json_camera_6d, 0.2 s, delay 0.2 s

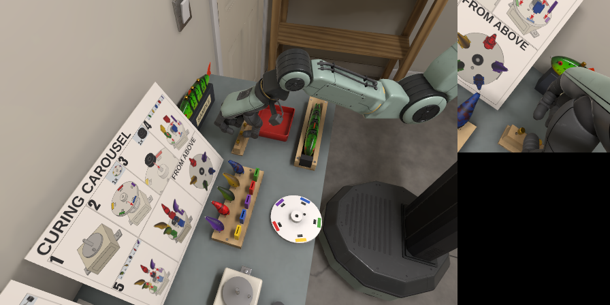R 28 -52 782, 6 59 81, -95 -23 23, 13, tips 22 33 129, 23 78 131, 7 52 89, -13 48 79. Base. Camera 669, -6 -59 -80
{"arm": {"position": [0.028, -0.052, 0.782], "rotation": [-0.318, 0.775, -0.546, -0.946, -0.226, 0.231], "gripper": 0.013, "thumb": [0.022, 0.033, 0.129], "index": [0.023, 0.078, 0.131], "middle": [0.007, 0.052, 0.089], "ring": [-0.013, 0.048, 0.079]}, "base": [0.000, 0.000, 0.000]}

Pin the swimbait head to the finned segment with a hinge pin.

{"arm": {"position": [0.027, -0.042, 0.791], "rotation": [-0.318, 0.775, -0.546, -0.946, -0.226, 0.231], "gripper": 0.009, "thumb": [0.022, 0.036, 0.128], "index": [0.024, 0.075, 0.130], "middle": [0.007, 0.052, 0.089], "ring": [-0.013, 0.049, 0.079]}, "base": [0.000, 0.000, 0.000]}
